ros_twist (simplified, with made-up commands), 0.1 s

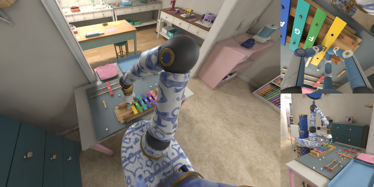R 366 18 90, 0 0 -100, 1 100 0, 10, tips 0 -23 147, 8 6 144, -2 6 145. Base. Camera 6 117 719, 53 -27 -80, -46 -89 0

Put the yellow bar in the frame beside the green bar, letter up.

twist: {linear: {x: -0.002, y: -0.004, z: -0.026}, angular: {x: 0.00, y: -0.15, z: 0.00}}
gripper: {position: 0.019}
thumb: {thumb_x: 0.000, thumb_y: 0.000, thumb_z: 0.000}
index: {index_x: 0.000, index_y: 0.000, index_z: 0.000}
middle: {middle_x: 0.000, middle_y: 0.000, middle_z: 0.000}
cmd_vel: {linear: {x: 0.000, y: 0.000}, angular: {z: 0.00}}
